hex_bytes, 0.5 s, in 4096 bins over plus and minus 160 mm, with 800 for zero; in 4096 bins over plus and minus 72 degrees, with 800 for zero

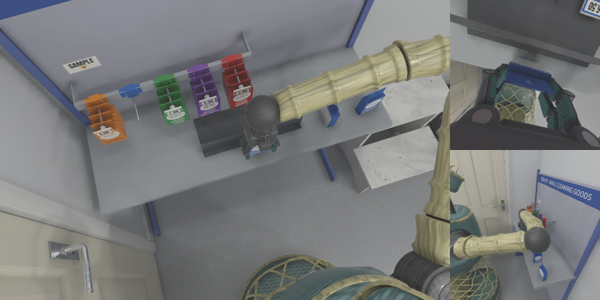R 47 1010 376, -1 100 0, 96 0 27, 68. Camera 1115, -5 94 34, 100 5 0

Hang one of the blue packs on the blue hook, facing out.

8C92F95318007FB7EA684
